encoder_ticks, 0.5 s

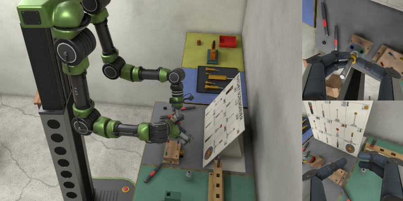R joints 20 -7 111 62 -99 40, 520 -200 1102, 70 32 -64, 42 -91 0, 23, tips 0 -21 130, 12 20 130, -12 20 130. L joints -18 4 96 21 -88 119, 475 84 992, -3 27 -96, 17 -95 -27, 12, tips 0 15 129, 12 -13 130, -12 -14 130. Torso joints 832. Base. Camera 424 -1361 2223, -4 78 -62, 100 4 -2
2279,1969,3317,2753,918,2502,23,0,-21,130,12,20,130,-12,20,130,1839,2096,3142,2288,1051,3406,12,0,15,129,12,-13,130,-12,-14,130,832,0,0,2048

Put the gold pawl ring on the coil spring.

2279,1969,3316,2753,918,2501,23,0,-21,130,12,20,130,-12,20,130,1839,2095,3136,2288,1058,3403,0,0,13,128,12,-11,129,-12,-11,128,832,0,0,2048
